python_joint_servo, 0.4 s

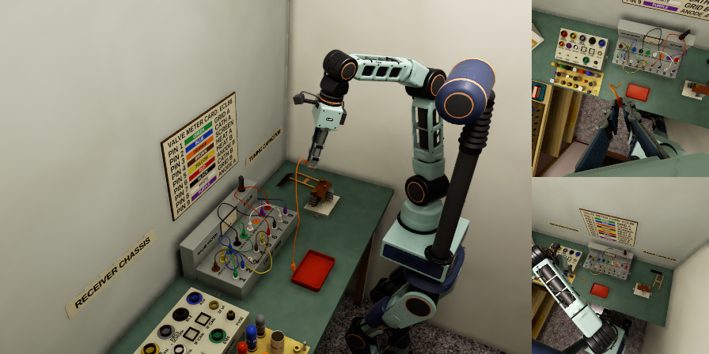R joints 25 11 93 77 -16 93 29, 289 341 549, 15 13 -98, 59 -81 -2, 11. Torso joints 380. Base. Camera -212 1305 1226, 47 -68 -56, -83 -56 0
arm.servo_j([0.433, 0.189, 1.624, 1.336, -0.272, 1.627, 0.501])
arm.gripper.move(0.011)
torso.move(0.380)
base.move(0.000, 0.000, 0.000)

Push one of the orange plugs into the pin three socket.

arm.servo_j([0.611, 0.254, 1.909, 1.640, -0.267, 1.265, 0.683])
arm.gripper.move(0.000)
